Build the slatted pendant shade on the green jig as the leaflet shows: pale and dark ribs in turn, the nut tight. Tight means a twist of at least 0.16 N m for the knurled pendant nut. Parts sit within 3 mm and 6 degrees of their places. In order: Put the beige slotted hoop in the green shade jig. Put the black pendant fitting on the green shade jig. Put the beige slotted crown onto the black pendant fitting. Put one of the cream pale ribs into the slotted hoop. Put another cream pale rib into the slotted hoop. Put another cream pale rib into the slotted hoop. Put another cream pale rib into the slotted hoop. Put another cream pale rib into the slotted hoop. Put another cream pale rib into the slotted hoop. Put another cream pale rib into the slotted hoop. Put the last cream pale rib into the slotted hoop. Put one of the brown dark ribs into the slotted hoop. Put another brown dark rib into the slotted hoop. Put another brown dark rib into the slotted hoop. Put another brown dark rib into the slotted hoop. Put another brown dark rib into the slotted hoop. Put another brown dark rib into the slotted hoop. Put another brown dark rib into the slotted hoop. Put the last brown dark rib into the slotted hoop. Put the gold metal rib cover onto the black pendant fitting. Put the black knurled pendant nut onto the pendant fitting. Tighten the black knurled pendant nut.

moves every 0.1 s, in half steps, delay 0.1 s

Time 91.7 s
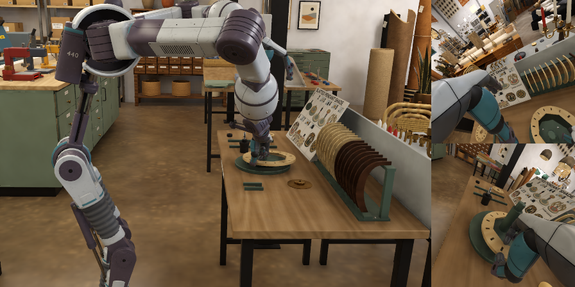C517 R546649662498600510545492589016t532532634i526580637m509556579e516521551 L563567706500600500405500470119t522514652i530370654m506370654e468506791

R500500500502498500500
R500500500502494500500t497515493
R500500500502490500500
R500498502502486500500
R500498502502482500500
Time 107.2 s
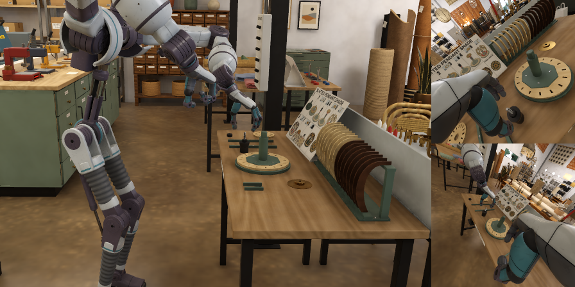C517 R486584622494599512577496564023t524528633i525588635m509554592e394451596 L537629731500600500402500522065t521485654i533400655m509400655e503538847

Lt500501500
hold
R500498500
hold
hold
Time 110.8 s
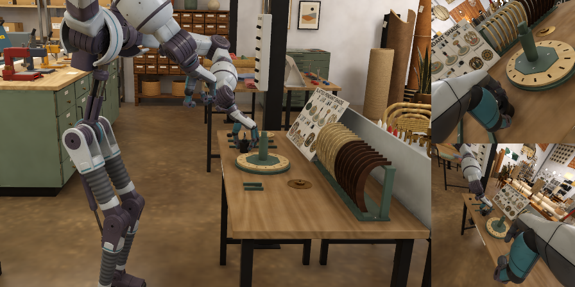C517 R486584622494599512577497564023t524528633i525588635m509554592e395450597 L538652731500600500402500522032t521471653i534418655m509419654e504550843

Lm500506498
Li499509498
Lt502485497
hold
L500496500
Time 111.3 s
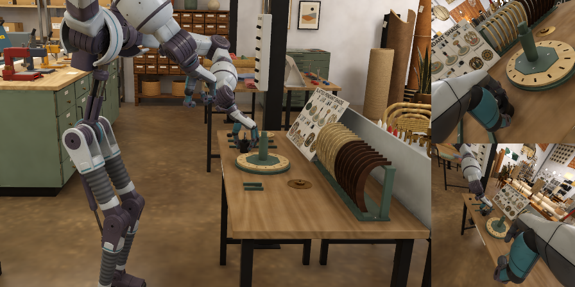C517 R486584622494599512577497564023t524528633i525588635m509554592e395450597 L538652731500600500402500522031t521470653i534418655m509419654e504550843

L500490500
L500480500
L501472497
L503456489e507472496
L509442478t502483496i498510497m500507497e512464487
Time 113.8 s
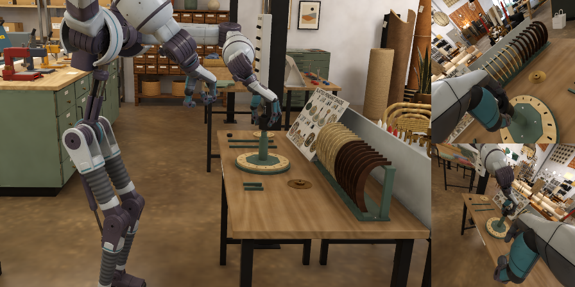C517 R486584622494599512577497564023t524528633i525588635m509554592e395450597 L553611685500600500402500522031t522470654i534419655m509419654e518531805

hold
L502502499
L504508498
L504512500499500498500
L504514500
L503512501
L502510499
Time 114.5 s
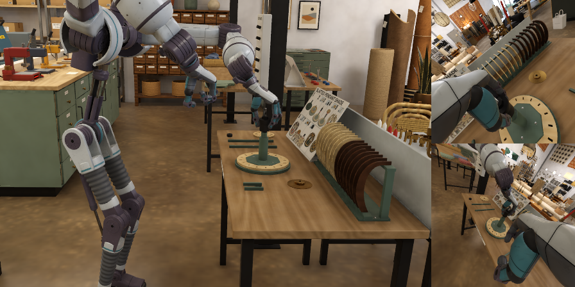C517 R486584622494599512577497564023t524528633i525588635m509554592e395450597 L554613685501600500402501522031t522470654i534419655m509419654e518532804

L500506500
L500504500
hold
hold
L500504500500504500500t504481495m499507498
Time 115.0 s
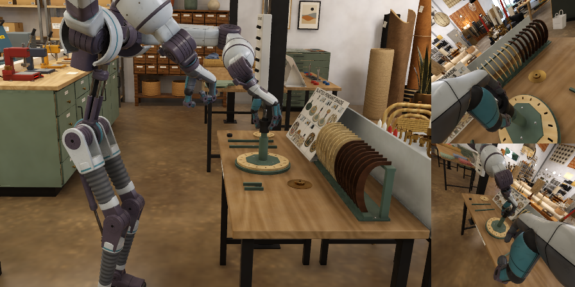C517 R486584622494599512577497564023t524528633i525588635m509554592e395450597 L554614685501600499402501522031t522470654i534419655m509420654e518533804

L500504500500506500500
L500504500500510500500
L500502500500514500500e499492512
L500502500500518500500
R500500500 L500502500500520500500
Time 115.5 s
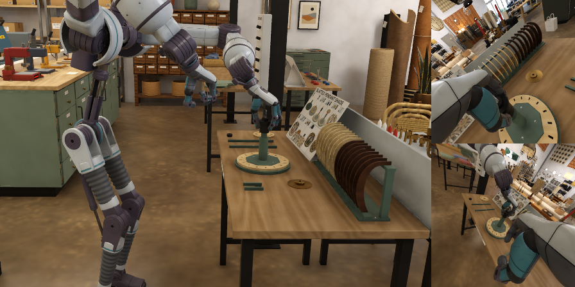C517 R486584622494599512577497564023t524528633i525588635m509554592e395450597 L554615685501600500405501530031t523470653i534418655m509420654e518533806

L500502500500520500500
L500500500498518501500
L500498500
L500498500498504501500
hold
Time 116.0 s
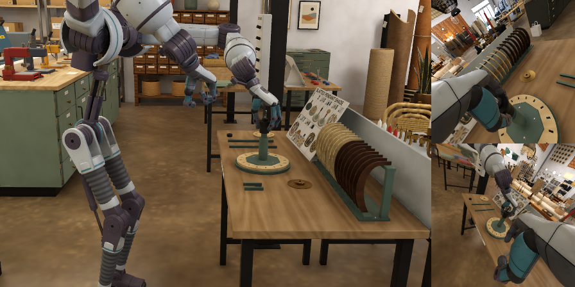C517 R486584622494599512577497564023t524528633i525588635m509554592e395450597 L554615685500600499410501543031t523470653i534418655m509420654e517532809

Lt501481496
hold
L500502500
L500506500
L500514500
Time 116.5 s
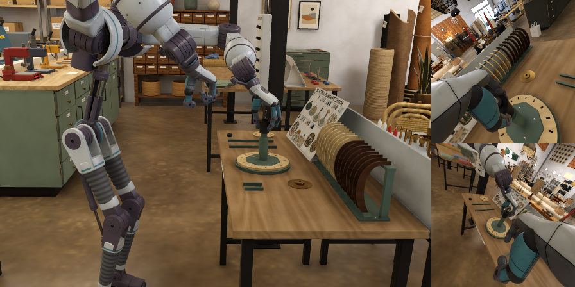C517 R486584622494599512577497564023t524528633i525588635m509554592e395450597 L554615685500600499410501544031t522470653i534418655m509420654e517533810

L499520498e502506495
L499522498500502500500e500506496
L499520498500504500500
L500514500500506500500
L500512500
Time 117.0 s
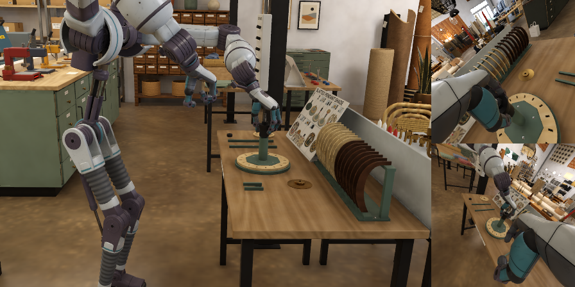C517 R486584622494599512577497564023t524528633i525588635m509554592e395450597 L554619685500600499411501545031t522470653i534419655m509420654e517534809

L499508498500504500500
hold
hold
L499506498500498500500
L499506498500496500500
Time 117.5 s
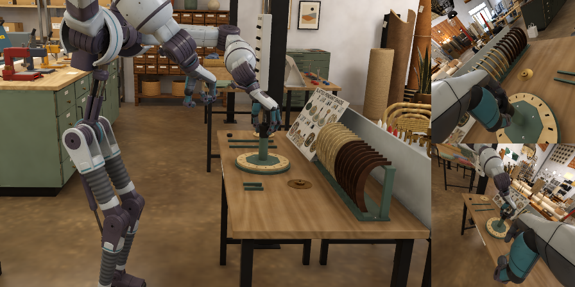C517 R486584622494599512577497564023t524528633i525588635m509554592e395450597 L554620685500600499412501547031t523470653i534419655m508420654e517535810

L499506498500494500500
L499502498500492500500
L499500498500490500500
L499500498500490500500
L499500498500492500500
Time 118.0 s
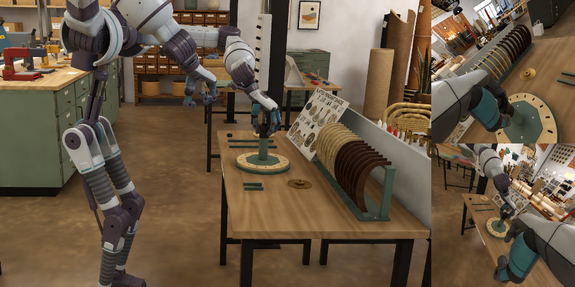C517 R486584622494599512577497564023t524528633i525588635m509554592e395450597 L554620685500600499408501540031t522470653i534419655m509420654e517536809

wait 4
Lt501490498i499506499m500503499
Lt500501500i500501500m500501500
Li500499500m500499500
hold
L500502500t501500500i500499500m500499500
Lt500501500i500499500m500499500
Lt501504500i500494500m500494500
Lt500507499i500491499m500489499
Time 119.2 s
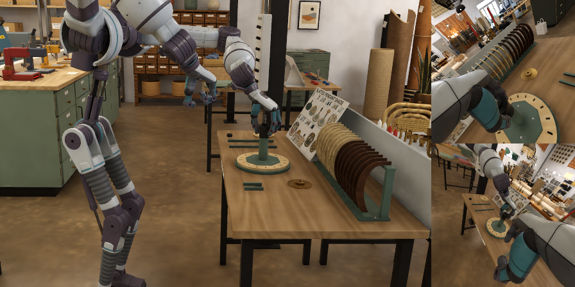C517 R486584622494599512577497564023t524528633i525588635m509554592e395450597 L554620685501600499407501538036t521473654i534416655m509417655e517536808

Lt500507500i500490500m500489500
Lt500503500i500494500
hold
Lt500499500
Lt500499500
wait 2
L500492500
L500480500e501482497
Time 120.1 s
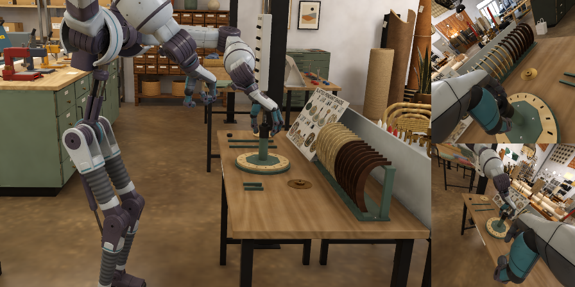C517 R486584622494599512577497564023t524528633i525588635m509554592e395450597 L554620685501600499407501538053t521479653i534406655m509406654e517536808

L500462500
L498450501
L498442501503500501500
L501434502e501460502
L500432500e499456503
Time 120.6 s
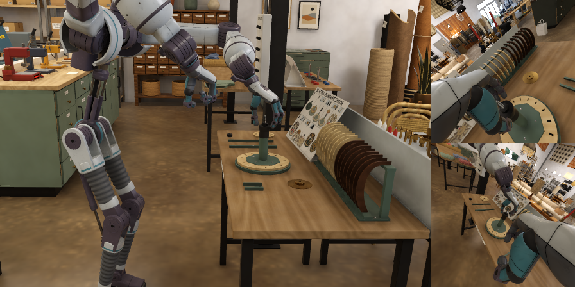C517 R486584622494599512577497564023t524528633i525588635m509554592e395450597 L554610685501600499407501538053t521479653i534406655m509406655e517530809

L500438500e498462505
L499460498
L500486500
hold
hold
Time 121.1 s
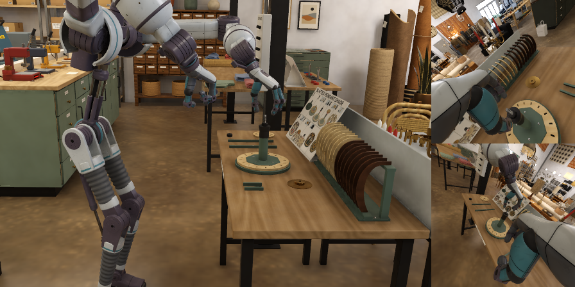C517 R486584622494599512577497564023t524528633i525588635m509554592e395450597 L554598685500600500407501538053t521479653i534406655m509406655e517523810

hold
hold
Lt500501500i499498500m500501500
Lt500508501i497489501m499511496
Lt500520501i495480501m498530475
Lt501525500i491473499m500537451
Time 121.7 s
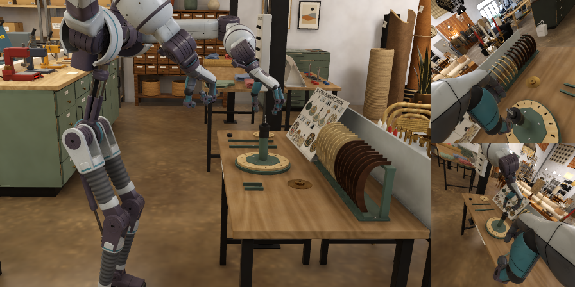C517 R486584622494599512577497564023t524528633i525588635m509554592e395450597 L554598685500600500407501538060t521488654i531394656m507421646e517523810

Lt500526497i492478497m501525453
Li493486496m501506472
Lt500509498i497494498m501502489
Lm501501493
hold
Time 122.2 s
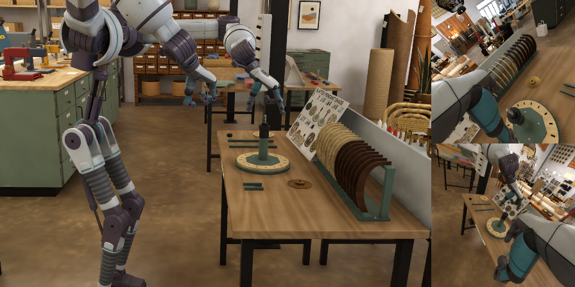C517 R486584622494599512577497564023t524528633i525588635m509554592e395450597 L554598685500600500407501538086t521514652i522370653m509446596e517523810

hold
L501500511
L502498526
L508494554
L510492580e481492577
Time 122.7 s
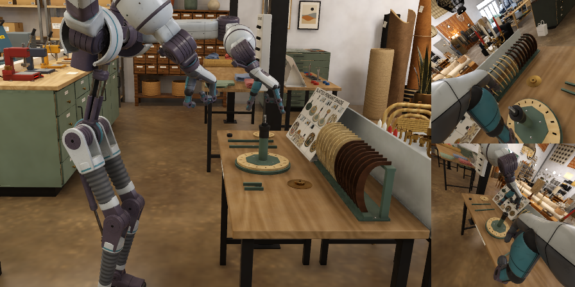C517 R486584622494599512577497564023t524528633i525588635m509554592e395450597 L554598689500600500407501538086t522514652i522370653m509446594e517523812

L512490599498502501500e473488592
L513490605e466490600
L513490608500502500500e461494599
L512492606e458496593
L513492605501504502500e454498591
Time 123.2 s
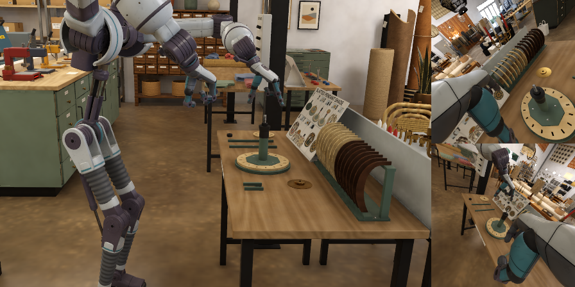C517 R486584622494599512577497564023t524528633i525588635m509554592e395450596 L558595718501600499408502539086t522514652i522370653m509446594e507521841

L513494605e451500588
L513494605501502502500e447500585
L514498607e446502579
L513504605501502502500e444504576
L512510602e442506572
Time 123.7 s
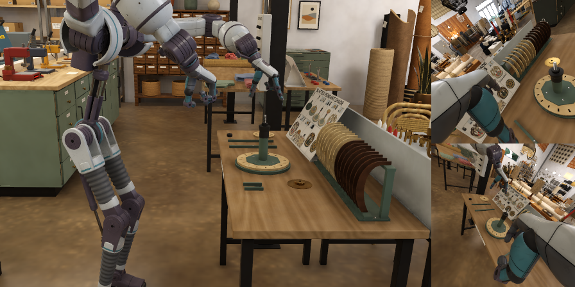C517 R486584622494599512577497564023t524528633i525588635m509554592e395450596 L561594744500600499409501541086t522514652i522370653m509446594e496521859

L512520597500502500500e446510561
L512532593500502500500
L512546586500502500500
L511556580500502500500
L510570576500502500500
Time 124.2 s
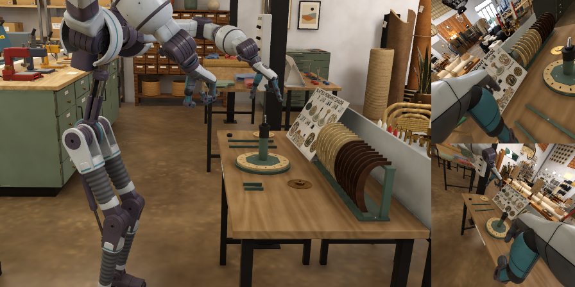C517 R486584622494599512577497564023t524528633i525588635m509554592e395450596 L564602768500600499410501543086t522514652i522370653m509446594e482525876

L509578574500502500500e469520527
L509580570500502500500
L509580570500502500500
L509580570500502500500
L509582570500502500500
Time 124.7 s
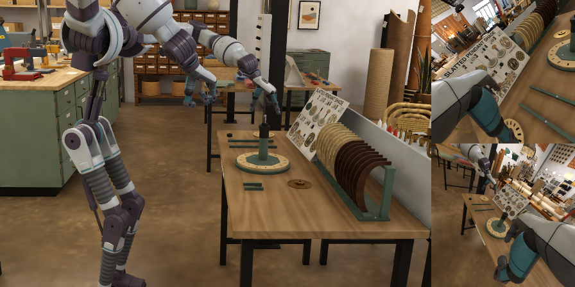C517 R486584622494599512577497564023t524528633i525588635m509554592e395450597 L567622787500600500411500545086t522514652i522370653m509446594e473531883

L508578568500502500500e485516510
L507574566e487510509
L507556548
L503540532500502500500
L503518514
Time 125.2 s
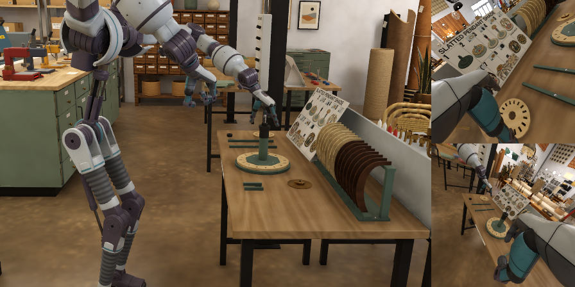C517 R486584622494599512577497564023t524528633i525588635m509554592e395450597 L569641804500600500412500547086t522514652i522370653m509446594e470536885

hold
L500500500
hold
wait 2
L501516497
L501532493
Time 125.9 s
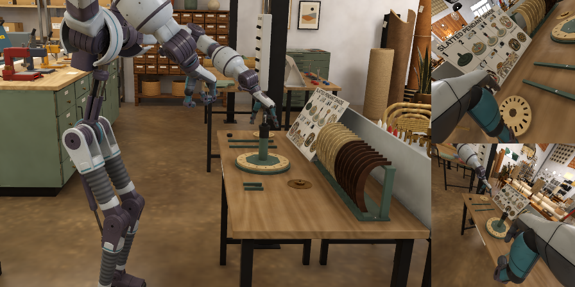C517 R486584622494599512577497564023t524528633i525588635m509554592e395450597 L569642804500600500412500547086t522514652i522370653m509446594e470536885

L501548493
L501552497
L500544500
L500528500
L500512500
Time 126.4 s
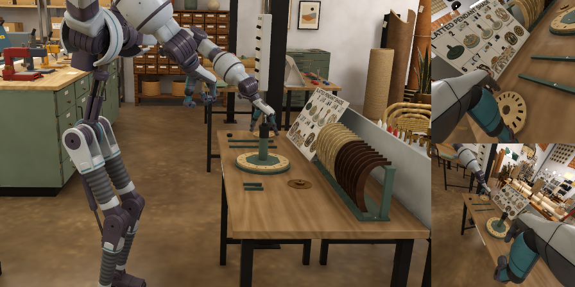C517 R486584622494599512577497564023t524528633i525588635m509554592e395450597 L569654803499600500412500547086t522514652i522370653m509446594e473541882

L500508500
hold
hold
L500500500
hold
hold
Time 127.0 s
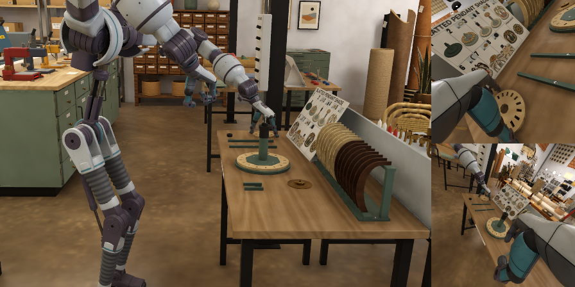C517 R486584622494599512577497564023t524528633i525588635m509554592e395450597 L569655803500600500412500547086t522514652i522370653m509446594e473542882

L500502500
L500504500i499501500
L500504500
L500506500
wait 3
Lt500491502i500510502
Lt500489502i500512502
